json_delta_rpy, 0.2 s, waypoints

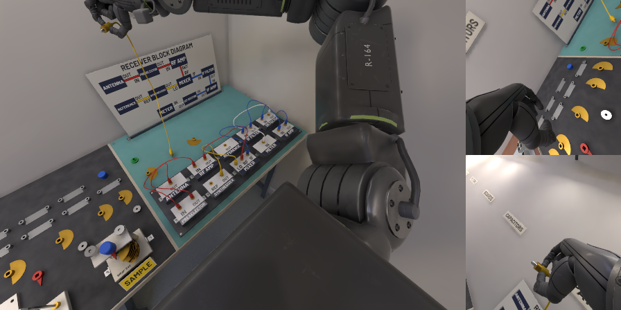R 635 -143 1308, 50 35 -79, 65 45 62, 1, tips 14 28 90, 16 46 91, 6 38 53, -9 36 47, -18 35 43. L 497 290 1054, 5 16 -99, -97 26 -1, 12, tips 14 -22 90, 14 -57 92, 5 -36 62, -8 -34 55, -18 -33 49. Base. Head -42 53. Camera 109 -49 1444, 44 -40 -80, -67 -74 0

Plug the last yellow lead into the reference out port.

{"right": {"position": {"x": 16.9, "y": -27.6, "z": -13.9}, "rotation": {"roll": -1.6, "pitch": 1.8, "yaw": 0.5}, "grip": 0.00, "thumb": {"thumb_x": 1.7, "thumb_y": 12.3, "thumb_z": -5.6}, "index": {"index_x": 3.0, "index_y": -12.1, "index_z": -8.1}, "middle": {"middle_x": 0.0, "middle_y": -0.3, "middle_z": 0.1}, "ring": {"ring_x": -0.4, "ring_y": -0.5, "ring_z": -0.5}, "little": {"little_x": 0.4, "little_y": -0.2, "little_z": 0.2}}, "left": {"position": {"x": 0.0, "y": -0.2, "z": 0.0}, "grip": 0.16, "thumb": {"thumb_x": 0.0, "thumb_y": 0.1, "thumb_z": 0.0}, "index": {"index_x": -0.1, "index_y": 0.1, "index_z": 0.0}, "middle": {"middle_x": 0.0, "middle_y": 0.1, "middle_z": 0.0}, "ring": {"ring_x": 0.0, "ring_y": 0.0, "ring_z": 0.4}, "little": {"little_x": 0.6, "little_y": 0.0, "little_z": -0.5}}}
